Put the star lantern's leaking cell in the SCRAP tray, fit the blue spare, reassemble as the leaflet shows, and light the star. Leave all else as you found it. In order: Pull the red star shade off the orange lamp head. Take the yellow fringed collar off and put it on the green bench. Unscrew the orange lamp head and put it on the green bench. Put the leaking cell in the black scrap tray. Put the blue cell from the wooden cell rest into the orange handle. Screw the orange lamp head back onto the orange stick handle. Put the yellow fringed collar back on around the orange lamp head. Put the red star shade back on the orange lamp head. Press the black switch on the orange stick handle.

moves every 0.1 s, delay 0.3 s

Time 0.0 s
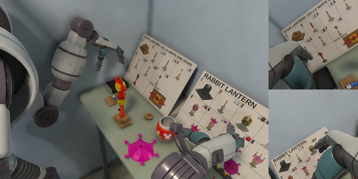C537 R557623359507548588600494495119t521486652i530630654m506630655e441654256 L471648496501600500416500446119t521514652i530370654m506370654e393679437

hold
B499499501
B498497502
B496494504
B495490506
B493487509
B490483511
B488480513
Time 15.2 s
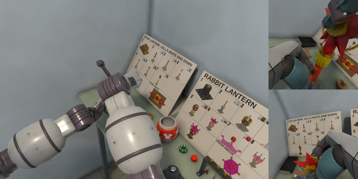C537 R488638435463571560585500552040t522526653i530586655m506587654e522645288 L487677436573564523530500405016t521469653i523418655m509446593e361662332

Rt499500500i500494500m500495500 L500500500t500496500i501505500
Rt500508499i500495499m500498499 L500500500500499500500t500496500i500499500
R501500500500499500500t501518496i500491497m500497498 Lt500496501
Rt502526493i500488495m500495497 Lt500498500i500505499
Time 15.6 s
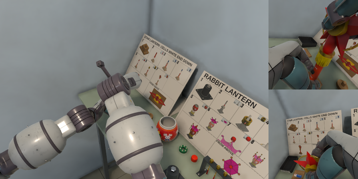C537 R488638435463571560585500553032t522528654i530580655m506581655e524644288 L487677436573564524531500405009t522464653i524423655m509446593e361663331

Ri500487495m500493497 Lt501490497i502515496m500500497
Rt502523494i500484495m500491497 Lt502482494i504522493m500501496
Lt502478493i504523492m500501496
Lt502478493i504523492m500500496
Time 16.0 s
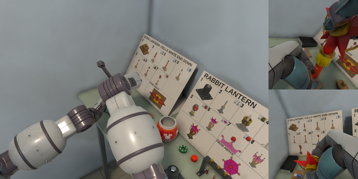C537 R488638435462571559584500554028t522532653i530580654m506581654e524644288 L487677436573564524532500405006t522462653i524424655m509446592e362663331

Li503523492m500500496
Lm500500496
R500499499 L500499499m500500496
L500499498
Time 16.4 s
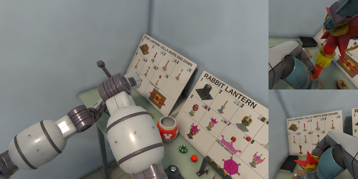C537 R488638435462571559584500554028t522532653i530580654m506581654e524644288 L487677436573564524532500405005t522461653i525425655m509447587e362663331

R500499499 Lm500500496
hold
hold
R499496499 Lm500498498
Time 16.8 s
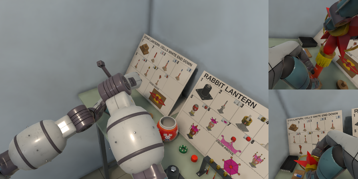C537 R488638435462571559584500554028t522532653i530580654m506580654e524644288 L487677436572564524532500405005t522461653i524425655m509446583e362663331

R500493499
R500491500
R500490500
R500486500
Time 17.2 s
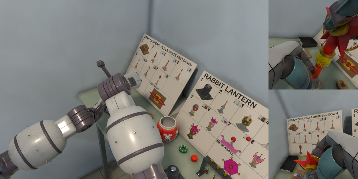C537 R488638435462571559584500554028t521532653i530580654m505581654e524644288 L487677436573564524532500405005t522461653i524425655m509445579e362663331

R500480500
R500478500t504524494e505492508 L500502499500500500500
R500483499e505493506
R500490500e503496503 L500500499
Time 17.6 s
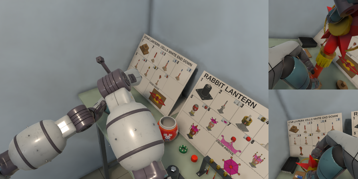C537 R488631435462571560584500554028t520532653i531580654m505580654e525643290 L487677436573564525532500405006t521461653i524425655m509445579e362663331

hold
R500500500
hold
Lt503481494i503521492
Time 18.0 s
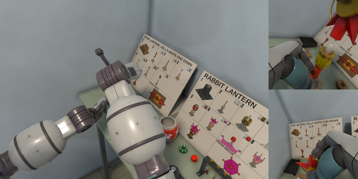C537 R488627435462571560584500554028t521532653i531580654m505580654e526641292 L487677435573564525532500405006t521461653i524425655m509445579e362663331

R504495496500499500500 Lt501491498i501510497
R509490491500498500500 Lt500501500i501500500
R520490481500496500500 L501500499500499500500i500499500
R530496471500494501500e532498468
R537500464500492501500t505524493i499484495e539496457 Lt500500499i500499500
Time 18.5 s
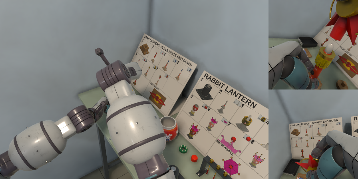C537 R488626435462571559584500554028t521532653i531580654m505580654e526640292 L487677435573564525532500405006t521461653i524425655m509445579e362663331

R540500461500491500500e540494452 Lt500502500i500499500
R540500461500491500500e538491450 L500499500500499500500t500506500i499495499m500500502
R540501461500491501500e537488449 Lt501509501i499490499m500501507
R540501461500491501500e536485449 L499495500500501501500t500510500i498488499m500500507
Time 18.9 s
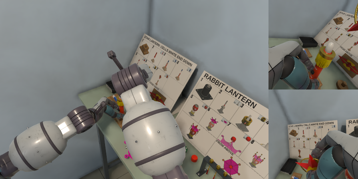C537 R499624424457571556580500560028t521532653i531580654m505580654e537639281 L487677435572564525533500406009t521462653i524422655m509444579e362664330

R540501461500491500500e534482449 L498490500500505502500t500511500i498490500m500500508
R540501461500491500500 L496482500499508503500t500508500i499493500m500500507
R540500461500491501500 L495476501499510504500t501504500i500497500
R540500461500491501500 L496473501498511504500i500499500m499500503e479480531
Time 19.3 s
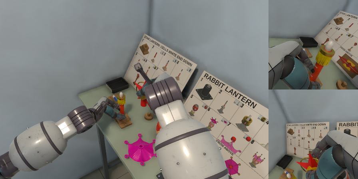C537 R515624408451571551572500570028t523532653i530580654m505580654e552635260 L487677435572565525533500406022t521471653i523412654m509445585e362664330

R540501461500491501500 L498472501499510504500e483480530
R540501461500491500500t502524493i499484495m501493498 L500472501499507503500m500500501e490483526
R541501461499491500500 L503473501499505502500
R540501462499491501500 L505475502499503501500
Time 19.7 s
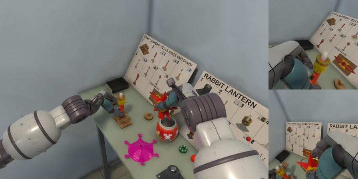C537 R530624392445571545563500578028t523532653i530580654m505580654e564626239 L485668435571568516521501402032t521478653i522406654m509445592e355658340

R538500465500492501500 L505478502
R530501471500493501500 L503487502
R522500479500495500500 L502495501
R512500489500497500500
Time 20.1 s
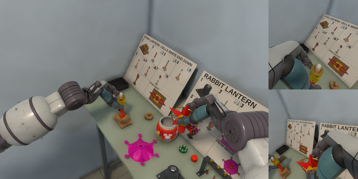C537 R548625374439571536551500586028t522532653i530580654m506580654e573611217 L486656435570571509513500401032t521478653i522406654m509445593e354652350

R505500496
hold
hold
Lt500499500
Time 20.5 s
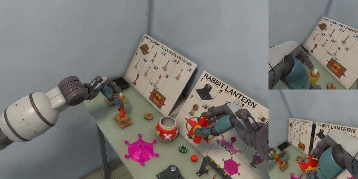C537 R556625366437570533546500589028t522532653i530580654m506580654e574607211 L487654436570571509513500401032t521478653i522406654m509445593e355652350

L499500501t500496500i500504500
L499501502500499500500t500492500i501507500
Lt500490500i501510500
Lt500489500i501510500
L500500500500499500500t500501500i500501500
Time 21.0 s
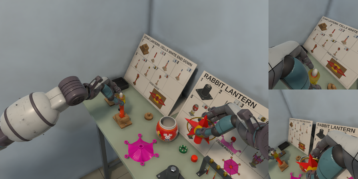C537 R556625366437570533546500589028t522532653i530580654m506580654e574607211 L487654436570571509513500401031t522477653i522407655m509445593e355652350

Lt500499499i500502499m500500499
L501499500t501495498i501506498m500501496
L501492500t501492498i501507498
L500485500500501500500m500500496
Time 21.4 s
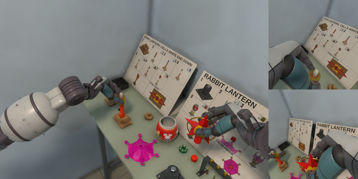C537 R556625366437570533546500589028t522532653i530580654m506580654e574607211 L487654436570571510514500401019t522469654i523415655m509445593e355652350

L500480500t500492499i501507499m500500496
L500479500500501500500m500500496e499492511
L500475500500501500500m500500496
L498471501
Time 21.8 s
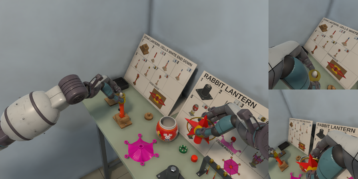C537 R556625366437570533546500589028t522532653i530580654m506580654e574607211 L487650436570571510514500401018t522469652i523416654m509446588e356651352

L489469505i501509499m500500496
L479473510
L466489517m500499497e472487507
L459509520e462489499
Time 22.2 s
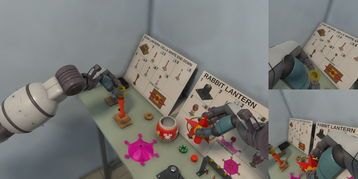C537 R556625366437570533546500589028t522532653i530580654m506580654e574607211 L486640436570570510513500401017t521468653i523416654m509446584e356648355

L458526520
L464535517
L477544511500500500500
L489550505
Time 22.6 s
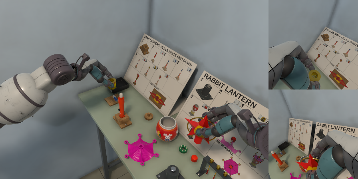C537 R556625366437570533546500589028t522532653i530580654m506580654e574607211 L472637443570571509513500401018t521469653i523416655m509445580e342643356

L497554502e497512482
L499555501e500512483
L499553500e503512483
L499549499e505512484
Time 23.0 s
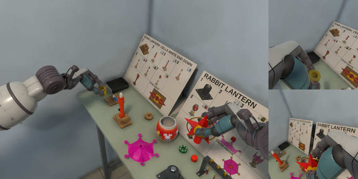C537 R556625366437570533546500589028t522532653i530580654m506580654e574607211 L464656447570571509513500401018t521469653i523416655m509445580e337646349

L500537500t502491498i501508498m500499499
L500527500
Rt501523493 L500516500
L500512499
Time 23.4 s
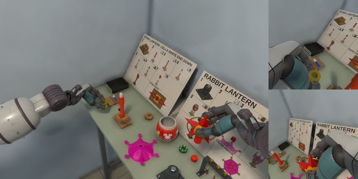C537 R556625366437571533546500589028t522532653i530580654m506580654e574607211 L463674448570571509513500401018t521469653i523416655m509445580e337650345

hold
L500502500
hold
hold
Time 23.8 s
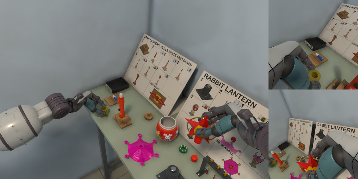C537 R556625366437570533546500589028t522532653i530580654m506580654e574607211 L464683447570571509513500401018t522468653i523416655m509444579e339652342

Lt500496499i500504499
Lt500501500i500501500
L500500500500499500500i500499500
hold
Lt500501500i500499500
L500500500500499500500i500499500
